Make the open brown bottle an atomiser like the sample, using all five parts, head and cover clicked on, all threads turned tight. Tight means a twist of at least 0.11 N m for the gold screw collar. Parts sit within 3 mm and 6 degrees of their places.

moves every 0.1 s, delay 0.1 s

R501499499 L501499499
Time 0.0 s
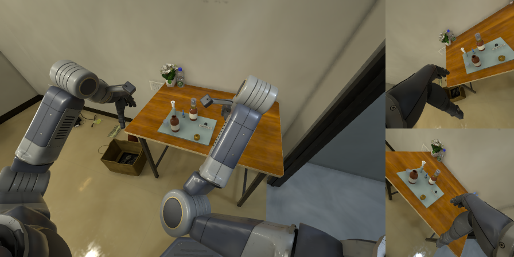C548 R529601342500600500503500600096t515488623i521606624m504606625r487607622l472604602e495598269 L438598351500600500497500400096t515512623i521394624m504394625r487393622l472396602e394594281

B502502499
R501500499 B506508496
B512515492
B518523489
B523530485
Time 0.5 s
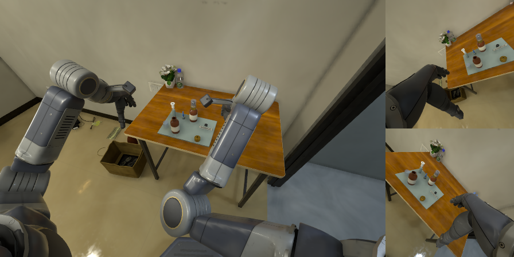C547 R529601342500600500503500600096t515488623i521606624m504606625r487607622l472604602e495598269 L437598352500600500497500400096t515512623i521394624m504394625r487393622l472396602e393594281

B528536482
B532541479
B535545477
B538548475
B540550475
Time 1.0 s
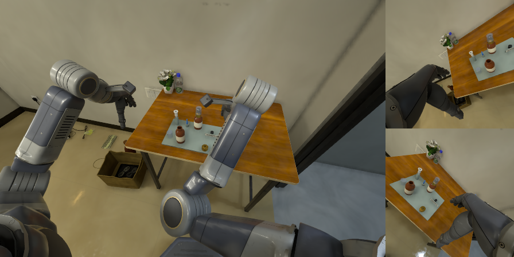C547 R529601342500600500503500600096t515488623i521606624m504606625r487607622l472604602e495598270 L438598352500600500497500400096t515512623i521394624m504394625r487393622l472396602e393594282

B541551474
B542551473
B541551474
B539549475
B536546476
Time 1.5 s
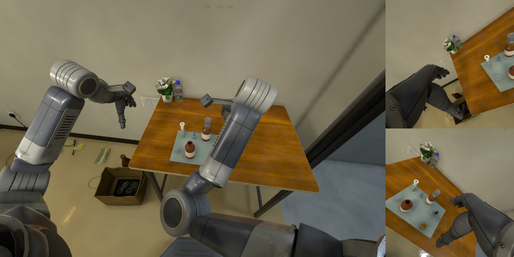C548 R529602342500600500503500600096t515488623i521606624m504606625r487607622l472604602e498598267 L438598351500600500497500400096t515512623i521394624m504394625r487393622l472396602e396594278

B533542479
B529537482
B524531484
B519524487
B514517491
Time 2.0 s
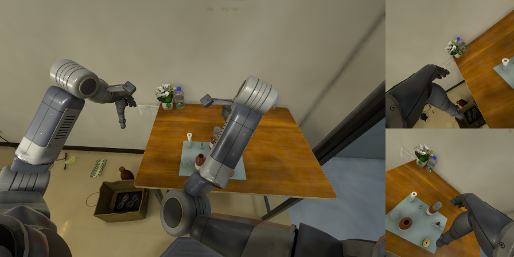C548 R530602341500600500503500600096t515488623i521606624m504606625r487607622l472604602e497598267 L438598351500600499497499400096t515512623i521394624m504394625r487393622l472396602e395594279

B508510495
hold
hold
hold
hold
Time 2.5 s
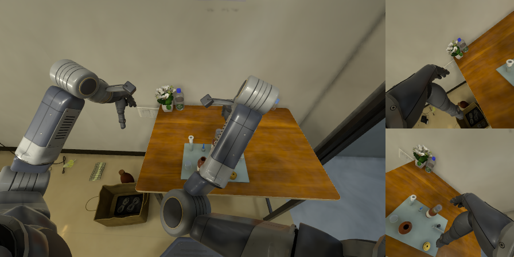C548 R530601341500600500503500600096t515488623i521606624m504606625r487607622l472604602e495598269 L438598351500600500497500400096t515512623i521394624m504394625r487393622l472396602e394594281

hold
hold
hold
hold
hold
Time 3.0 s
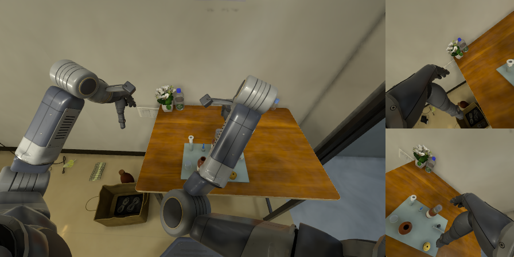C548 R529601342500600500503500600096t515488623i521606624m504606625r487607622l472604602e495598269 L438598351500600500497500400096t515512623i521394624m504394625r487393622l472396602e394594281

L501499499m500503500
Li498500500m500520498r500513502l500503502
Li496500500m500547483r500546492l502524507
Li495500500m502554459r502560468l506556494
Lm503536455r503547450l507559464
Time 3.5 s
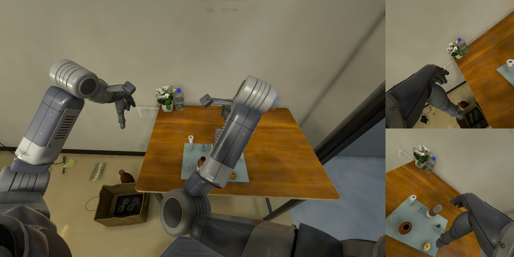C548 R529601342500600500503500600096t515488623i521606624m504606625r487607622l472604602e495598269 L438598351500600500497500400078t515512623i517394624m504443605r488442611l474427609e394594281

Li498500500m502513470r502518456l504535454
Lr501503477l501506469
Lm500501496l500499487
Lr500500498
Ll501500498
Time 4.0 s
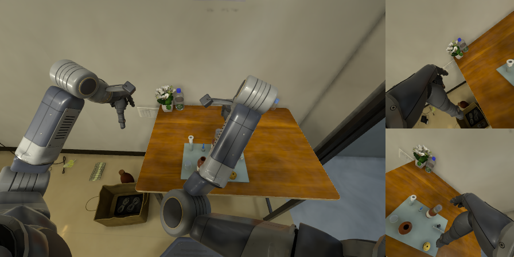C548 R529601342500600500503500600096t515488623i521606624m504606625r487607622l472604602e495598269 L438598352500600500497500400072t515512623i515394624m506456575r490460567l478461561e394594281

Ri501500500r500487501l500497502
Ri502500500m501500500r500460494l502476507 Ll500500499
Ri502500500m502500500r502440468l506444494
Rm502500500r503452451l507441464
Rr502479456l504465454
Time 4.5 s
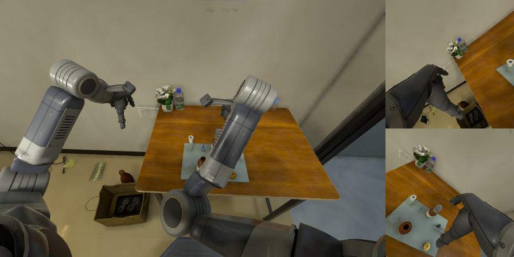C548 R529601342500600500503500600096t515488623i523605624m505606625r488550601l476558604e495598269 L438598352500600500497500400072t515512623i515394624m506457574r490460566l478461560e394594281

Rr501496477l501494469
Rl500501487
Rt500501501i500497501m500498500r500500497l501501495 Lt500498500i500501500
R503501497500500503500t500510501i500487501m500490500 L506499500500501500500t500490502i500509502
R507504495501501507500t500513501i500486501m500488500 L514499501500502500500t500487501i500512501
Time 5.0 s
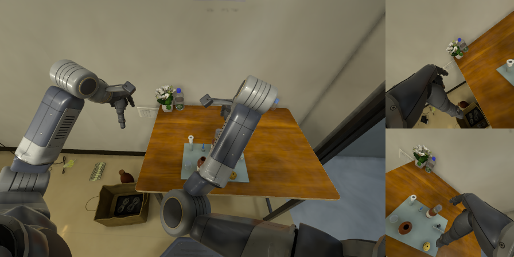C548 R530602341498600500503500600095t515491624i523600626m506602625r490540566l479539560e495598269 L439598352500600500496500400066t515508624i515398625m506457574r490460566l478461560e394594282

R513509492502502514500t500514501i501489500m500488500 L523500503500503500500t500486501i500515501
R518514488503502521500t500506500i501497500m500495500 L532501504500505500500t500489500i500512500
R521516486503503525500t500504500i500498500m500495500 L540502506500507500500t500489500i500512500
R523517485503503526500t500507500i500497500e507491518 L547504507501508500500t500488500i500512500e519495521
R522518485503503526500t500501500i500501500m500499500e510490523 L550508508501508501500t500489500i500512500e521495521
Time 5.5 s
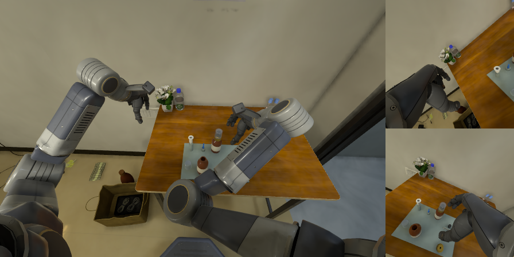C548 R537609336460592506508498600068t515506624i524589626m506590625r490540566l479539560e497596275 L457600355500600499485500401035t515488625i515420625m506457574r490460566l478461560e402593291

R521518485503503526500i500499500m500499500e516492526 L549510508500509500500t500491500i500505500e523498520
R518515486503503523500t500498500 L541511506500508500500t500501500i500502500
R514512489502502518500i500499500 L531511504501507500500t501485497i502519496m500500499r500500498l501499499
R513511491501502514500e516484524 L526512503501506499500t500497500i500503500m500499500r500499500l501500500
R514512490501503514500e520447541 L525513503500506499500t501482496i501515496m500500499r500500499l500500499
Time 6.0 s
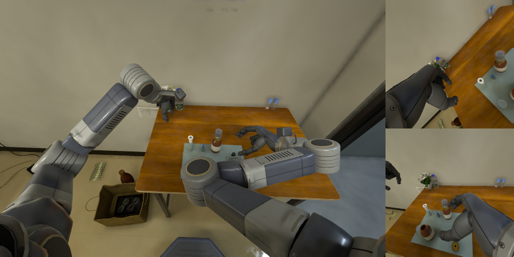C548 R544616330430570512514497599068t515505624i524588626m506589625r490540566l479539560e504594285 L477605358500600500472500404014t516475624i516436624m506457573r490460565l479461559e410592297

R514514489502502518500e544418556 L527518503500507500500t499504501i498492502m500500501r500500501l500500501
R513516488502501521500e573424552 L530525504501508500500i499492501
R514521488503501521500e588455536 L530532505501509500500
R514528488503501521500e591487521 L526539503500510500500
R511526491502501517500e568507508 L518541501500510500500e507509497
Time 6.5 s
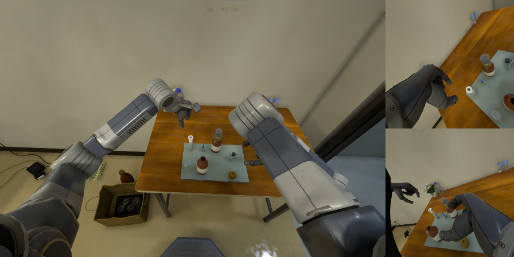C548 R551625324410539518519499598068t515505624i524588626m506589625r490540566l479539560e534562309 L492619361500600500458500409020t515477625i515429625m506457574r490460566l479461560e418597299

R505520494501501510500e535514501 L510539501501508499500e504516491
R500512497 L503531500501505499500
L500521499500503499500
L499510499500502500500
R500500499500501500500 L500503499
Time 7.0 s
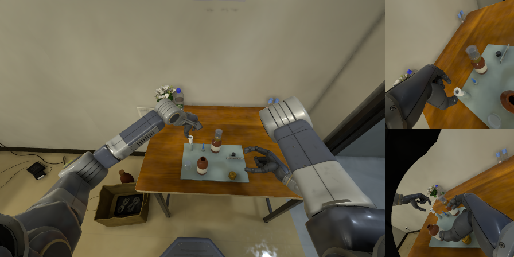C548 R553632323405526520520500598068t515505624i524588626m506589625r490540566l479539560e554566311 L496637362500600500447500415021t515478625i515428625m506457574r490460566l479461560e421604295

hold
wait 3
R500499499
R500499498
L500498498
R499499498
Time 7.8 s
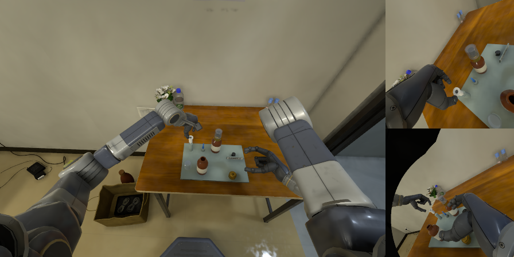C548 R553632323406526521521500598068t515505624i524588626m506589625r490540566l479539560e554566311 L496637362500600500447500415021t515478625i515428625m506457574r490460566l479461560e420605295

L499499499
hold
hold
L500502499
L499507499
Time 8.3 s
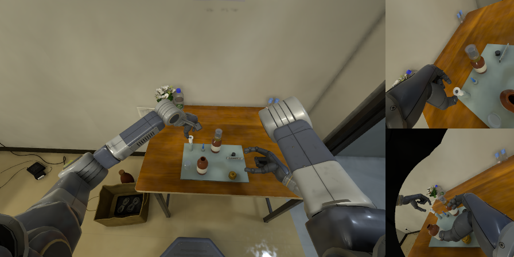C548 R553632323406526521521500598068t515505624i524588626m506589625r490540566l479539560e554566311 L496637362500600500447500415021t515478625i515428625m506457574r490460566l479461560e420605295

L498513500501500499500
L498519500t501497500
L499519499t501493500i500504500
L500514499t500494500
L500508500t500495500i500504500
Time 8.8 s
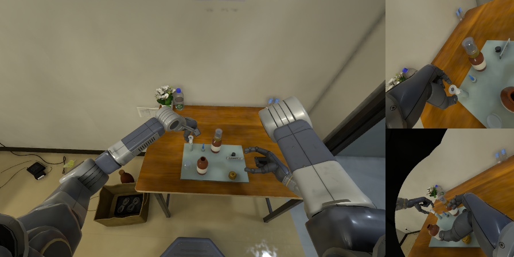C548 R553632323406526521521500598068t515505624i524588626m506589625r490540566l479539560e554566311 L496645362500600500447501415017t515475625i515429625m506457574r490460566l479461560e421609292

L500505499t500495500i500504500
Li500504500
Lt500495500i500504500
Lt500495500i500504500
L500500499t499495500i500504500
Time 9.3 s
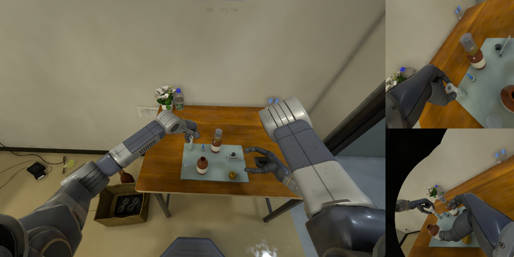C548 R553632323406526521521500598068t515505624i524588626m506589625r490540566l479539560e554566311 L496648362500600501447501415006t515467625i515435625m506457574r490460566l479461560e421610291

Lt499500499i500504500
Lt500496498i500502499
Lt501491497i501506498m500500498r500500498l500500498
Lt502487496i502510497m500500497r500500497
L500498499m500500497r500500497l501500497
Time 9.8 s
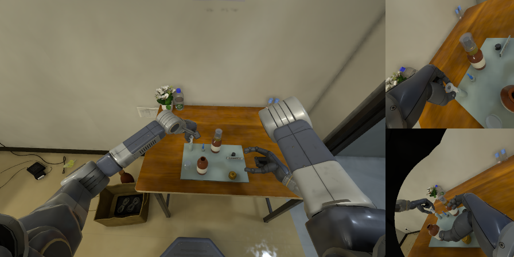C548 R553632323406526521521500598068t515505624i524588626m506589625r490540566l479539560e554566311 L496648362500600501447501415003t515466624i515438625m506456574r490460566l479461559e421610291

L500493499m500500497r500500497e498494504
L500486499i501510497m500500497r500500497l501499497
L499476499m500500497r500500497
L500466498m500500497r500500497l500500498
L502459495m500500497r500499497l500500498
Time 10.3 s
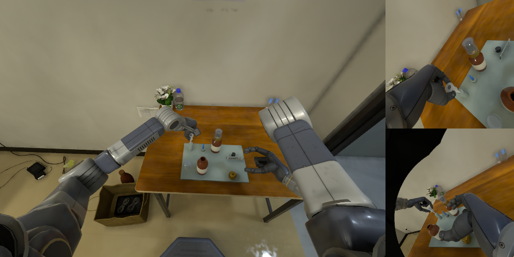C548 R553632323406526521521500598068t515505624i524588626m506589625r490540566l479539560e554566311 L496640362501600501447501415002t515465624i516438625m507456568r490460560l479460555e420606294

L504458489
L509465477m500500497r500499498l500499498e500487510
L515473465e501491507
R500499499 L518482458
L519489457m500499498r499499499l500499499
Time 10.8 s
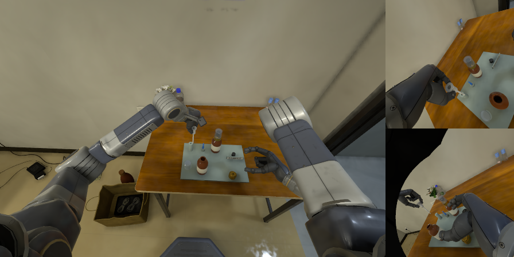C548 R553632322406526521521500598068t515505624i524588626m506589625r490540566l479539560e554566311 L500622352501600501447501415002t515465624i515438625m507456564r490459557l478459552e420600298

L518494460
L514497466
L510499476r500499499
L506500486e503498502
L502500493e501497502
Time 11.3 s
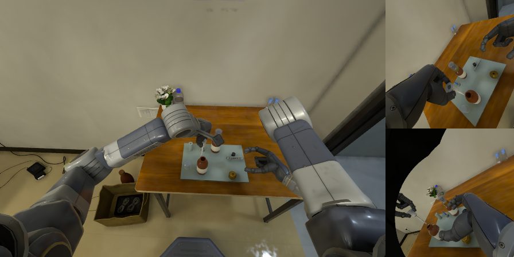C548 R553632323406526521521500598068t515505624i524588626m506589625r490540566l479539560e554566311 L509619333501600501447501415003t515465624i515438625m507455563r490458556l478458551e424602299

L500499498
hold
hold
L499504499501500499500
L498510498503500497500
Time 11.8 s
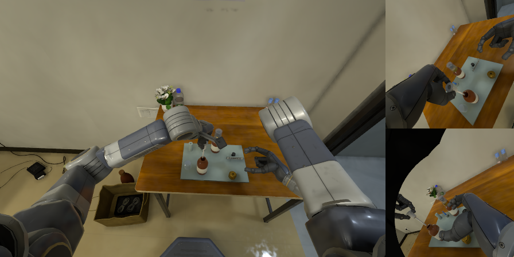C548 R553632323406526521521500598068t515505624i524588626m506589625r490540566l479539560e554566311 L509619332500600501447501415003t515465624i515438625m507455563r490457556l478458551e425602299

L498519497
L499527498501500499500
L500531499
L500530499e495513486
L500524499e496509489
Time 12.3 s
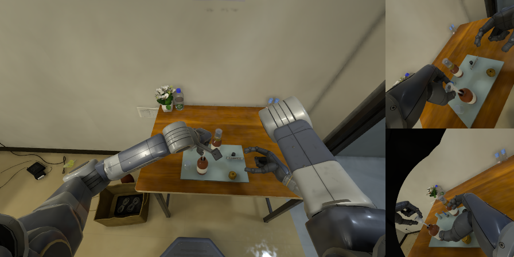C548 R553632323406526521521500598068t515505624i524588626m506589625r490540566l479539560e554566311 L509631332503600503447505415003t515465624i515438625m507455563r490457556l478458551e422610292

L499518499t501492498i501508498e497507491
L499514499t500497499i500503499
L500510499t500501500i500499500
L500506499t500502500i500498500
Lt500503500i500497500
